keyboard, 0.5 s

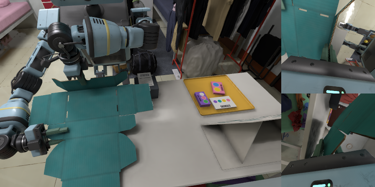R -311 513 275, 96 10 28, -6 -85 52, 29. L -256 398 459, -1 99 14, -14 -14 98, 3. Base. Camera 586, -2 72 69, 100 3 0

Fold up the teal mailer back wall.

R> r3 k3 q2 j1 x29 L> f36 s3 x3
